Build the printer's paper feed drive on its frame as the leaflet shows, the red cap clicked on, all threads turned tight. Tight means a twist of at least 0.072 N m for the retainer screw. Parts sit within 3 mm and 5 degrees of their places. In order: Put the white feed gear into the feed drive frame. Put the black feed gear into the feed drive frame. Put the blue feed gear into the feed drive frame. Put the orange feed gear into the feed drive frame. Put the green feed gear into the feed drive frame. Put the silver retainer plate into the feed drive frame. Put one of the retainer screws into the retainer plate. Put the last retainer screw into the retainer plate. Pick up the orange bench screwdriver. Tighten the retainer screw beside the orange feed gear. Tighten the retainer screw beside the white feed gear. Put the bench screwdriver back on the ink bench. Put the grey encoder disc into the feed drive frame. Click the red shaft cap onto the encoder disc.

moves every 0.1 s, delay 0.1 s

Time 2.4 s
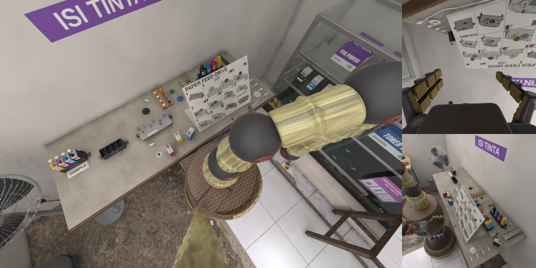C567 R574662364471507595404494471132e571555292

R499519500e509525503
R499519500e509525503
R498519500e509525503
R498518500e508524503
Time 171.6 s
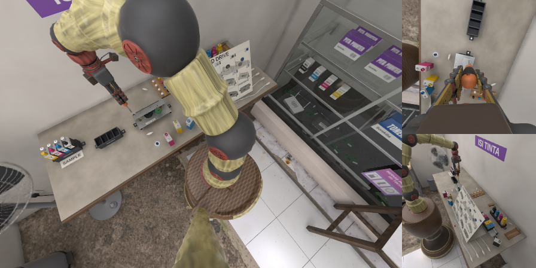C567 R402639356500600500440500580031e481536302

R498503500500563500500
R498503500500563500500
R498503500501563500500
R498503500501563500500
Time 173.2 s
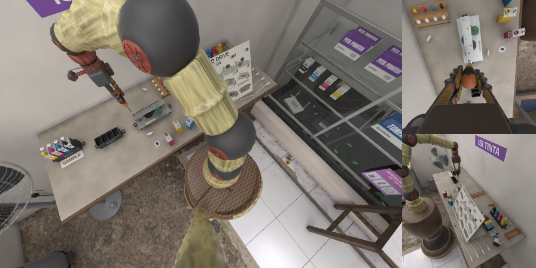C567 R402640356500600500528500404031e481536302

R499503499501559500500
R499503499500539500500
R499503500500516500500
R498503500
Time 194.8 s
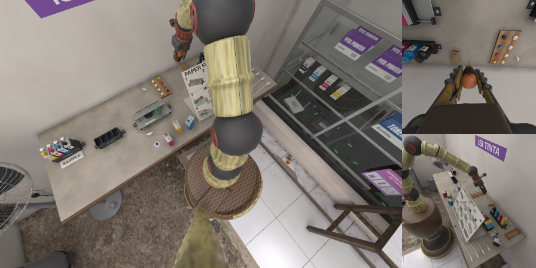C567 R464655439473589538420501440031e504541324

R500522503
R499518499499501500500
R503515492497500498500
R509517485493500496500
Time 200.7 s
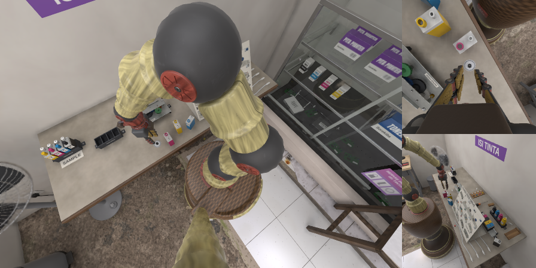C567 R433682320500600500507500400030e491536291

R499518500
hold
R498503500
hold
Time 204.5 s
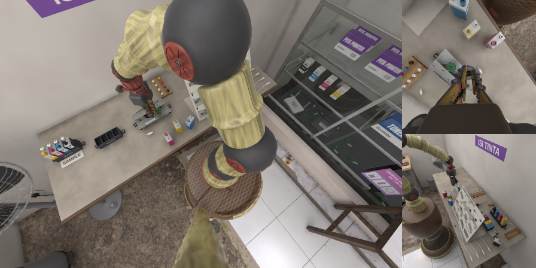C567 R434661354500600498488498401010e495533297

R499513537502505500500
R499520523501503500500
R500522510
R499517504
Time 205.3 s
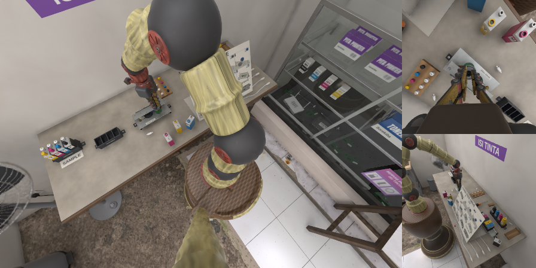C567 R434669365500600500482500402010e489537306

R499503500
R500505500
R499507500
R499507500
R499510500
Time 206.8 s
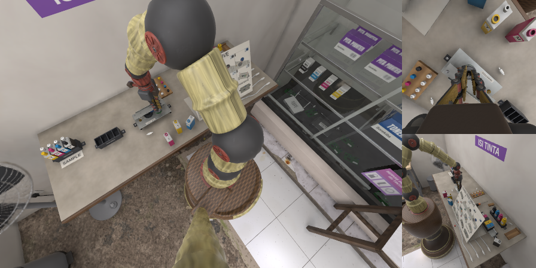C567 R434675365499600500482500402010e487539309

hold
hold
R499503499500500499500
hold
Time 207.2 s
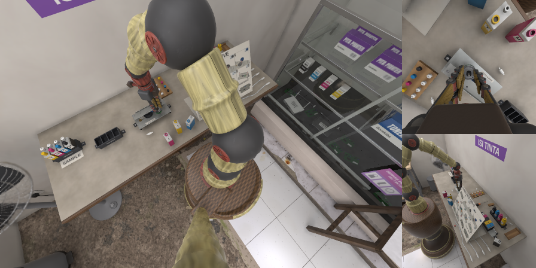C567 R434675365500600500482500402030e487539309

hold
hold
R499493500
R500480501500499500500
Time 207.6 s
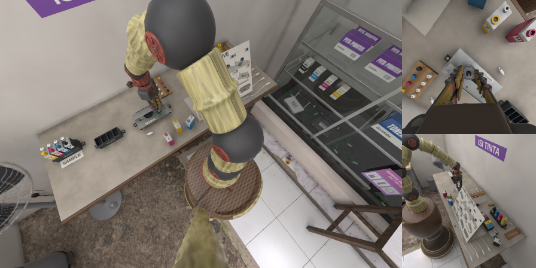C567 R434675365500600500482500402030e487538308

R504465507502494500500
R512456512504488500500
R519451518506482500500
R523449523507478500500
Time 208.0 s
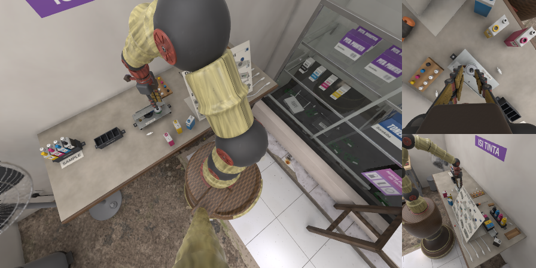C567 R438660368499600504493504400030e497533300

R525449525508477499500
R525449525508477499500
R525449525508476499500
R526449525508476499500
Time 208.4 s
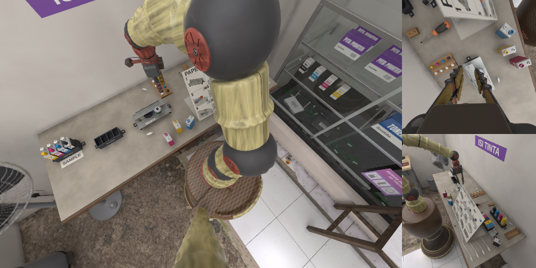C567 R449639378495599514526515404030e507528291

R528452526508477498500
R533456525507477497500
R540464525507478496500
R548474523507479494500
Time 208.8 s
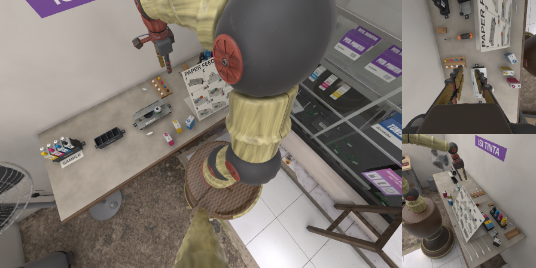C567 R462619389491597522556524420030e514526283

R554485520506481493500
R558493515504482492500
R560501507500483491500
R560507499497483491500
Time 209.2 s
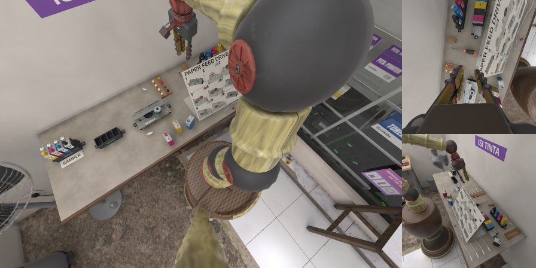C567 R485613397492596527577523441030e516526279

R559513491494482491500
R558517486492482491500
R556523483491481492500
R552530483491481493500
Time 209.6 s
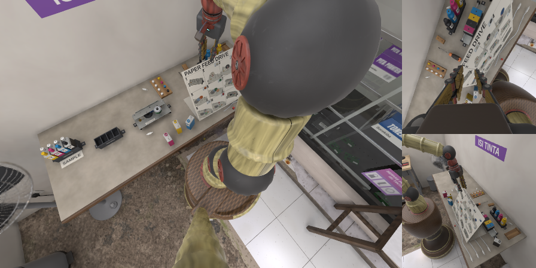C567 R509618393496598517592510461030e516526279

R547539483492479494500
R541545484493478495500
R535551485494477496500
R530554487495476497500
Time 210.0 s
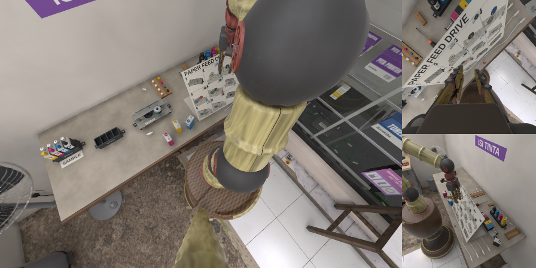C567 R526631388498600508599503486030e517527283

R526558488496475497500
R522560489497474498500
R517561490498473498500
R514561490499473499500
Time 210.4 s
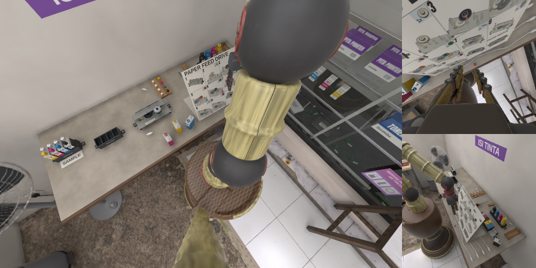C567 R539656383499600502597500526030e520531297

R512557491499475499500
R510552492499478499500
R507544494500483499500
R504536496500488499500
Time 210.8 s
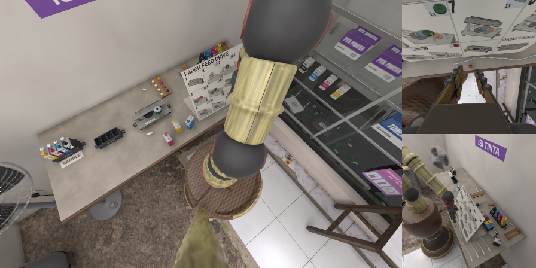C567 R545678380500600500583500556030e524536309

R501525497500494499500
R499517498
R498508500
R498503500500500500500
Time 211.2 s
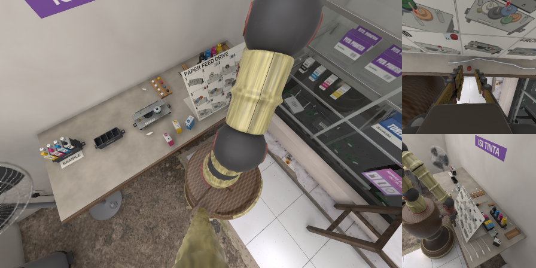C567 R546688379500600500578500563030e526539314

hold
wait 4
R498499500
hold
hold
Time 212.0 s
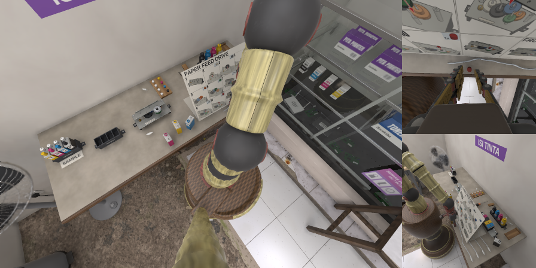C567 R546688379500600500578500563030e526539314

hold
R499508501
R499515502500499500500
R498518501
R498513500
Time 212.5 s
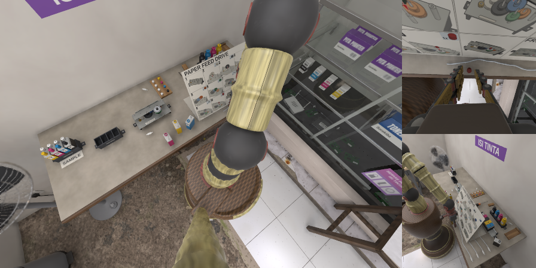C567 R546692380500600500577500563030e527541318

R498507500
hold
hold
hold
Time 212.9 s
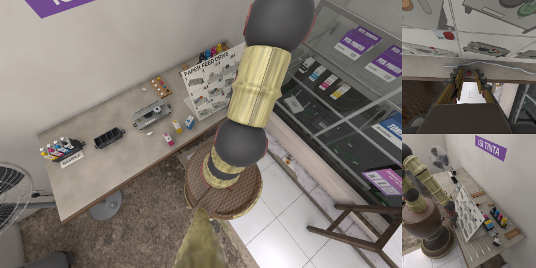C567 R546695380500600500577500563030e527542319

R499500500500500500470
hold
hold
hold
hold
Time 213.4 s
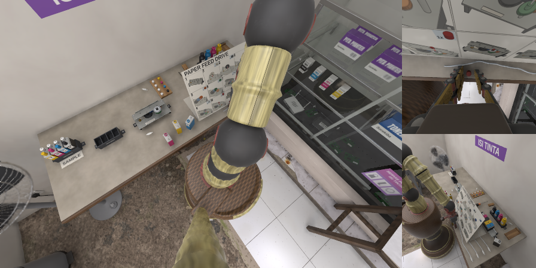C567 R546695380500600500577500563023e528542319

hold
hold
hold
hold
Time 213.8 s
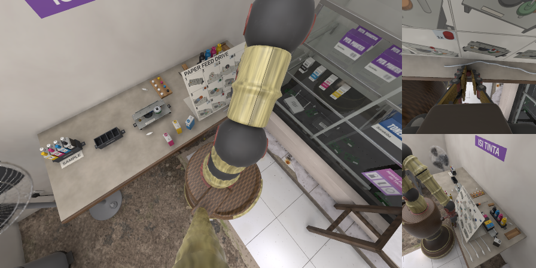C567 R546695380500600500577500563012e528542319

hold
hold
hold
R498488500
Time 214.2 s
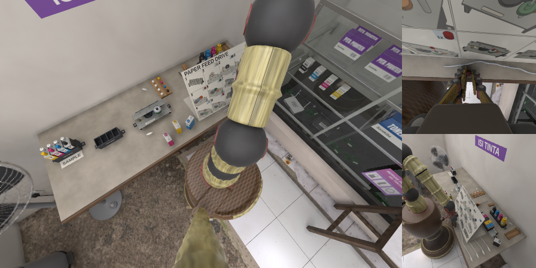C567 R546695380500600500577500563011e528542319

R497475500501500499500
R493459501503499499500
R488450502504498499500
R483442505505497498500
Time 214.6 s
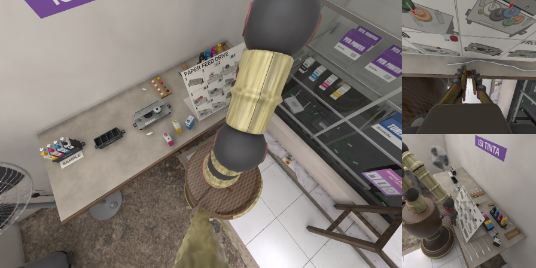C567 R545683379501600503577498564011e523535306

R479440507504495498500
R474441510503494499500
R471442513501493500500
R468443515500493501500
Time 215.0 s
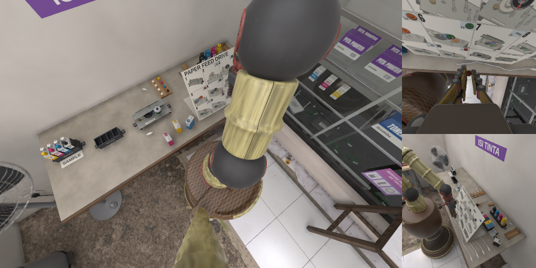C567 R538662382503600509573492568011e519530293

R466445515499492501500
R464446516499492501500
R462447515500491501500
R457451514502490501500
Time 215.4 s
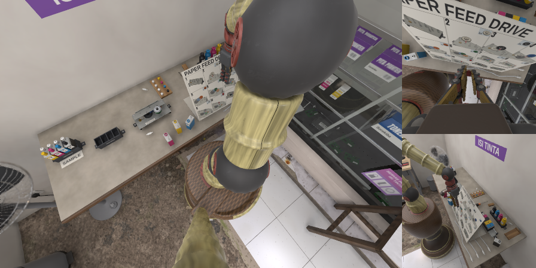C567 R524636388501600509564492576011e516527284

R451458511504489501500
R443467509506487501500
R437474507508486502500
R434480505509485502500
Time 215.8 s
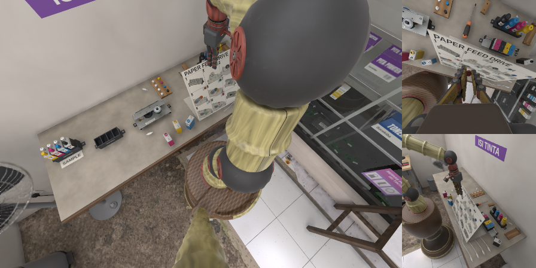C567 R504620392499599516551487585011e516526280

R433484503509485503500
R432492500509485503500
R433500497508485503500
R437514490504485502500
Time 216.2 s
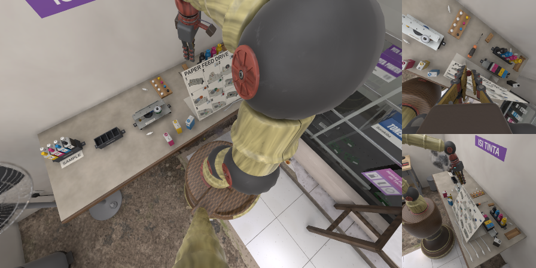C567 R478614392493596527533477591011e516526278

R442527484501486501500
R449540478497488499500
R456547475493489497500
R462552473491490496500
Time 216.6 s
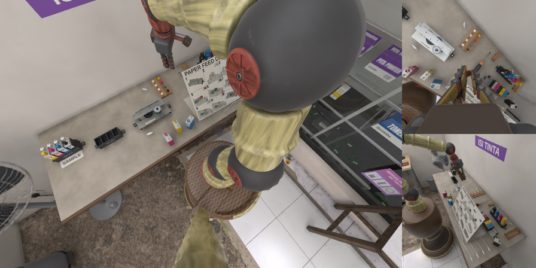C567 R457625385489596526516476596011e513527284

R465553473490490495500
R467554472490491495500
R467553473490491495500
R470550474490492495500
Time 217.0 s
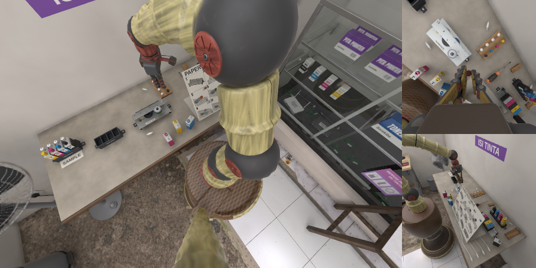C567 R444646374494599512502488599011e502530296

R473545477491493495500
R480539483494495497500
R487533489496496498500
R493525495
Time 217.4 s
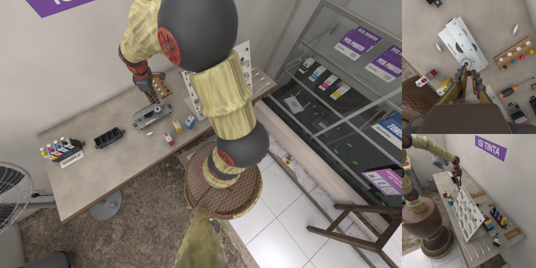C567 R435663366500600501493499600011e491535304

R497518498
R498510500
hold
hold
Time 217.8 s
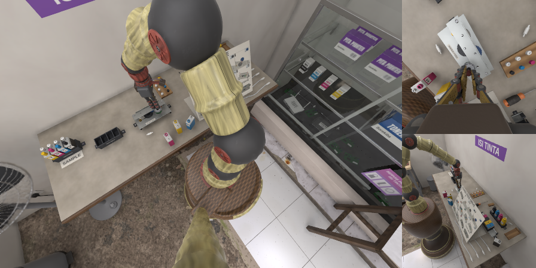C567 R434669365500600500492500600011e489537306

hold
R498503500
R498505500
R498506500
R498506500
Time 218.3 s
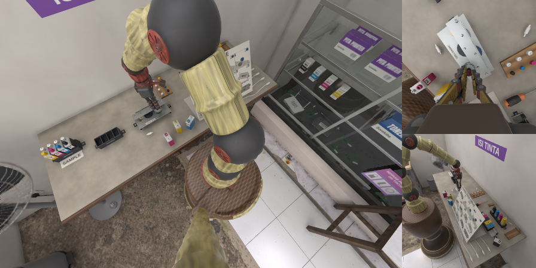C567 R434670365500600500492500600011e489537307

R498506499
R498506499
hold
hold
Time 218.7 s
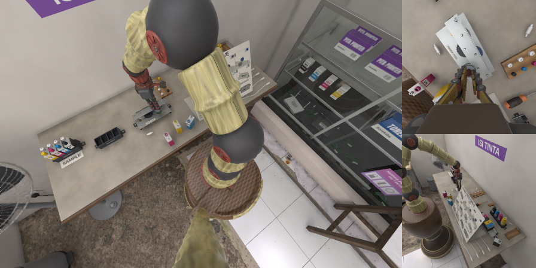C567 R434672365500600500492500600011e488538307

hold
R499505500
R499507500
R499510500
R499512500
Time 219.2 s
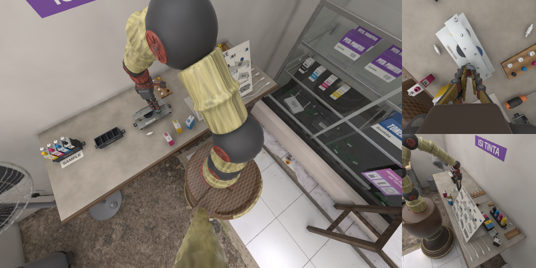C567 R433672366500600500492500600011e488538308

R499514500
R498515500
R498516500
hold
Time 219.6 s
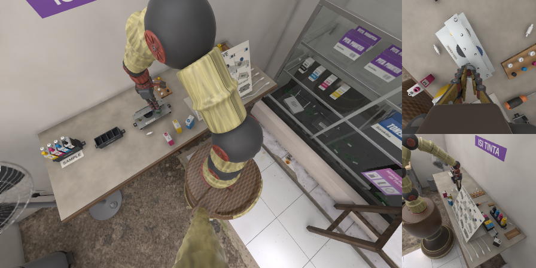C567 R433672367500600500492500600011e486538310

hold
R499511499
R499506499
R499503499
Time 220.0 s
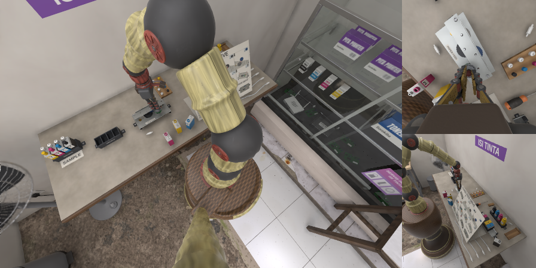C567 R433672366500600500492500600011e486538309

R499500499
R498499500
hold
hold
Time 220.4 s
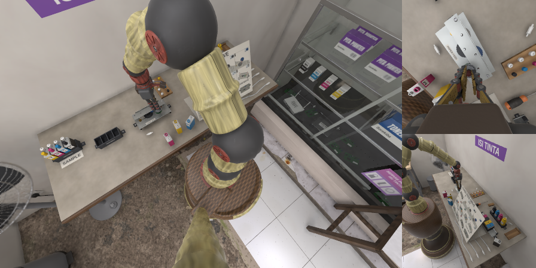C567 R434672365500600500492500600011e488538308

R498500500500500500523
hold
hold
hold
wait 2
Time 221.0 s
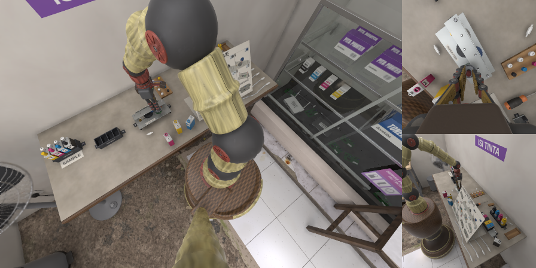C567 R434672365500600500492500600025e488538307

hold
hold
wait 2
R499502499
hold
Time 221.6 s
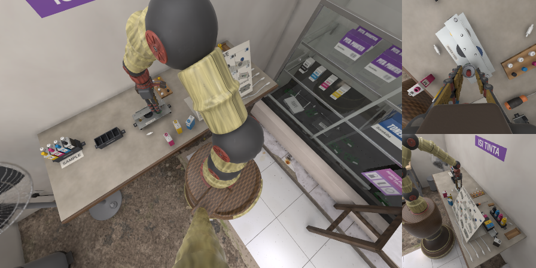C567 R434672365500600500492500600035e488538307

hold
hold
R499491500500500500536
R498479500501500501500
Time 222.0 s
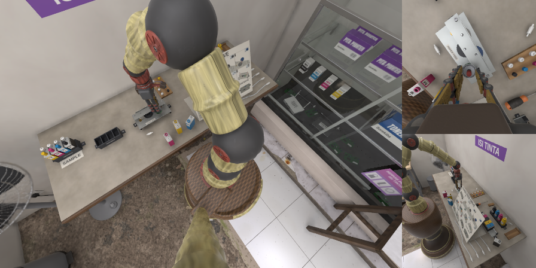C567 R434672365500600500492500600035e488537307

R498468501504500504500
R498465500508500507500
R498464500511500510500
R497467500513500511500
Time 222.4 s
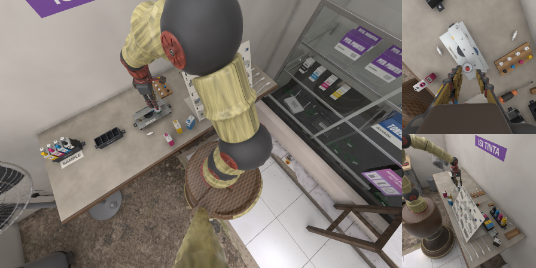C567 R434657365490599510492489599045e499532296

R497471501513500511500
R496474502512500510500
R497478502510500509500
R497482501508500507500
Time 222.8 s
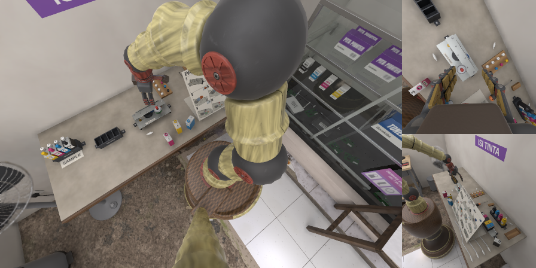C567 R433646366476593526495472596071e511529284

R498488500506500505500
R497492500504500503500
R498497500502500502500
R497499500
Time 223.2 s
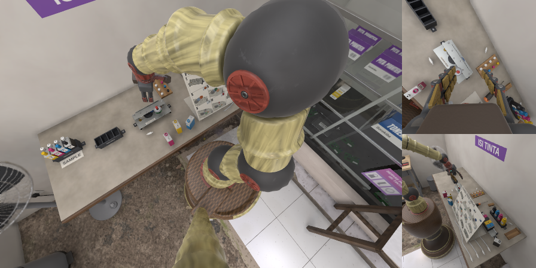C567 R433642366471590532497466594071e514529281

hold
hold
hold
hold
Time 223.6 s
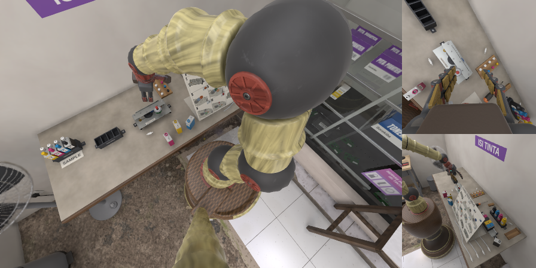C567 R433642366470590532497465594071e515529280

hold
hold
hold
hold
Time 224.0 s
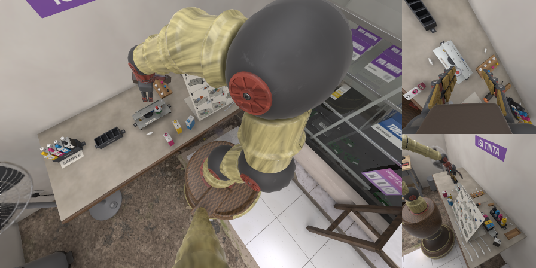C567 R433642366470590532497465594071e515529280

done
